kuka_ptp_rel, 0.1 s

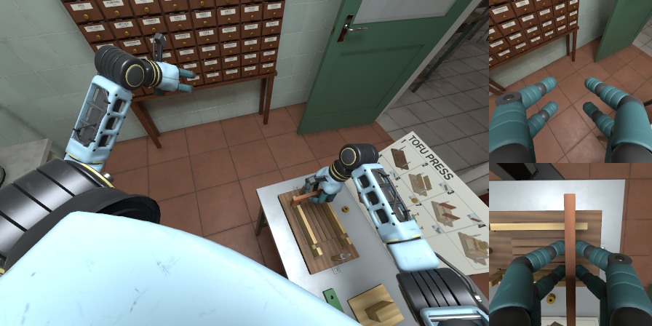R joints 36 13 -46 76 48 -96 -4, 456 -54 140, -18 18 -97, 71 71 0, 7, tips 19 -12 130, 19 11 131, -19 11 131, -19 -12 131. L joints -10 44 32 127 44 -76 103, 490 451 399, 78 11 -62, 14 -99 0, 34, tips 19 25 131, 19 -25 131, -19 -25 131, -19 25 131. Torso joints 869. Base. Head 28 58. Camera 114 35 755, 47 25 -85, 47 -88 0

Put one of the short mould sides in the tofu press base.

R: PTP_REL {A1 -0.04, A2 -0.07, A3 -0.07, A4 -0.13, A5 -0.18, A6 0.48, A7 -0.16}
R: GRIP(0.0)
L: GRIP(33.6)
